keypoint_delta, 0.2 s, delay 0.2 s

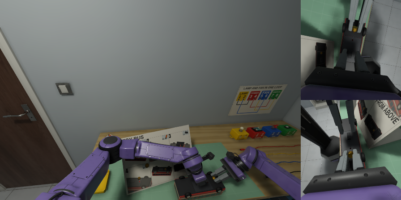R 338 621 306, -73 67 -10, -14 0 99, 16. L 249 607 293, 41 91 6, 14 0 -99, 26. Base. Camera 721, 0 47 88, 100 0 0

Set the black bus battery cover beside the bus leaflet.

R498512499497500516501500484 L499519500 B500500500
